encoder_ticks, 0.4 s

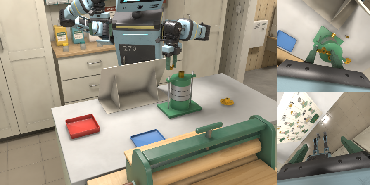R joints 137 34 -75 98 -61 115 -107, 403 -161 397, 0 0 -100, 0 -100 0, 110. L joints 125 38 -87 75 98 -104 93, 568 276 269, 1 0 -100, -82 57 -1, 43. Torso joints 462. Base. Camera 1927 348 794, -88 -16 -45, -18 98 -2
3609,2435,1191,3159,1359,3353,836,110,3465,2485,1056,2899,3165,862,3107,43,462,0,0,2048

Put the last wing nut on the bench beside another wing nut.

3612,2434,1192,3157,1360,3355,836,110,3503,2655,1061,3183,3233,852,3176,33,461,0,0,2048
